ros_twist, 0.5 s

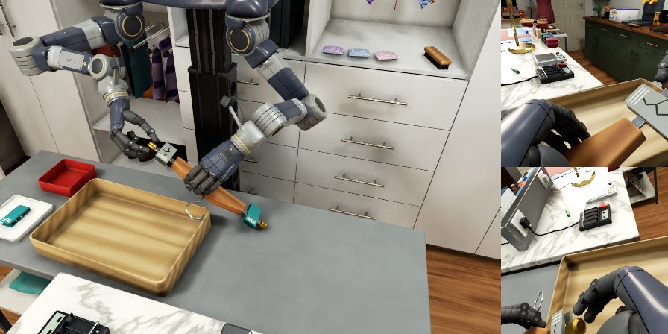R 480 77 217, -1 83 -56, 95 -16 -26, 26, tips 15 26 124, 24 67 126, 7 67 125, -10 40 66, -22 39 60. L 484 200 143, 2 -63 -77, -98 15 -14, 40, tips 15 -19 124, 21 -74 125, 4 -75 125, -13 -74 121, -28 -70 109. Base. Camera 1142 561 743, -75 -24 -61, -31 95 0

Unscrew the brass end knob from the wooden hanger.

right_twist: {linear: {x: 0.000, y: 0.000, z: -0.003}, angular: {x: -0.03, y: 1.67, z: -1.13}}
right_gripper: {position: 0.026}
right_thumb: {thumb_x: 0.000, thumb_y: 0.000, thumb_z: 0.000}
right_index: {index_x: 0.000, index_y: 0.000, index_z: 0.000}
right_middle: {middle_x: 0.000, middle_y: 0.000, middle_z: 0.000}
right_ring: {ring_x: 0.000, ring_y: 0.000, ring_z: 0.000}
right_little: {little_x: 0.000, little_y: 0.000, little_z: 0.000}
left_twist: {linear: {x: 0.000, y: 0.001, z: 0.000}, angular: {x: 0.00, y: 0.00, z: 0.00}}
left_gripper: {position: 0.025}
left_thumb: {thumb_x: 0.000, thumb_y: 0.000, thumb_z: 0.000}
left_index: {index_x: 0.000, index_y: 0.000, index_z: 0.000}
left_middle: {middle_x: 0.000, middle_y: 0.000, middle_z: 0.000}
left_ring: {ring_x: 0.000, ring_y: 0.000, ring_z: 0.000}
left_little: {little_x: 0.000, little_y: 0.000, little_z: 0.000}
cmd_vel: {linear: {x: 0.000, y: 0.000}, angular: {z: 0.000}}
